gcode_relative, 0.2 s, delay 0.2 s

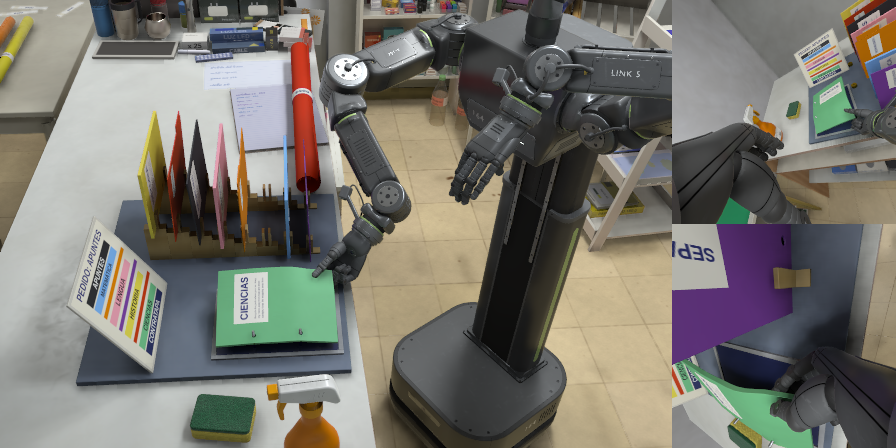R 642 49 65, 98 21 4, 8 -18 -98, 0, tips 12 33 104, 20 45 105, 6 46 105, -9 36 47, -18 35 43. L 443 223 306, 0 0 -100, -100 0 0, 81, tips 13 10 103, 18 -89 104, 3 -90 105, -11 -90 102, -24 -88 86. Base. Camera 1166 801 990, -45 -60 -66, -80 59 1

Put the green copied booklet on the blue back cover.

T1 G91 G1 X1.1 Y-0.1 Z-5.6 A-1.6 B6.7 C-0.1 S3.9
T1 M100 (thumb) -0.6 -2.2 -0.2
T1 M100 (index) 0.5 2.8 0.1
T1 M100 (middle) 0.9 2.6 0.1
